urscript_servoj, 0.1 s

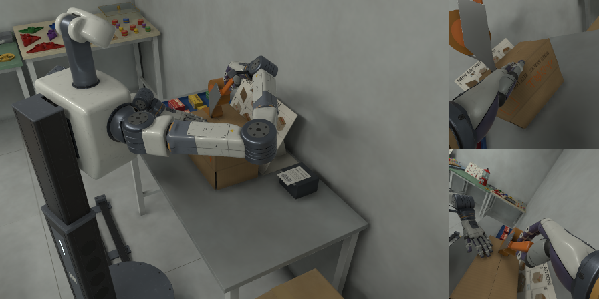R joints 96 63 -83 102 -47 50 145, 529 -157 439, 6 44 -90, 38 82 42, 18, tips 16 29 124, 25 61 127, 6 63 127, -10 43 56, -22 42 51. L joints 22 33 -44 127 36 -61 17, 430 10 179, 10 -28 -96, -67 69 -27, 32, tips 56 -104 74, 27 -145 95, 4 -158 97, -18 -149 92, -40 -125 83. Torso joints 744. Base. Camera -507 -1063 1154, 60 54 -59, 67 -74 0
servoj([1.6741, 1.1029, -1.4541, 1.7866, -0.8142, 0.8652, 2.5244]) # right
rq_move(208) # right
set_thumb([0.016, 0.029, 0.124]) # right
set_index([0.025, 0.061, 0.127]) # right
set_middle([0.006, 0.063, 0.127]) # right
set_ring([-0.010, 0.043, 0.056]) # right
set_little([-0.022, 0.042, 0.051]) # right
servoj([0.3899, 0.5775, -0.7751, 2.2209, 0.6300, -1.0683, 0.2938]) # left
rq_move(169) # left
set_thumb([0.056, -0.104, 0.074]) # left
set_index([0.027, -0.145, 0.095]) # left
set_middle([0.004, -0.158, 0.097]) # left
set_ring([-0.018, -0.149, 0.092]) # left
set_little([-0.040, -0.125, 0.083]) # left
set_torso([0.744])
set_base([0.000, 0.000, 0.0000])

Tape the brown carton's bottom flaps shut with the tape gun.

servoj([1.6872, 1.0910, -1.4726, 1.7664, -0.8352, 0.9098, 2.5439]) # right
rq_move(247) # right
set_thumb([0.025, 0.067, 0.106]) # right
set_index([0.017, 0.029, 0.110]) # right
set_middle([0.005, 0.035, 0.111]) # right
set_ring([-0.011, 0.042, 0.056]) # right
set_little([-0.021, 0.041, 0.051]) # right
servoj([0.3883, 0.5740, -0.7891, 2.1874, 0.6410, -1.0668, 0.2815]) # left
rq_move(175) # left
set_index([0.027, -0.144, 0.097]) # left
set_middle([0.004, -0.153, 0.103]) # left
set_ring([-0.018, -0.146, 0.096]) # left
set_little([-0.039, -0.123, 0.085]) # left
set_torso([0.743])
set_base([0.000, 0.000, -0.0002])
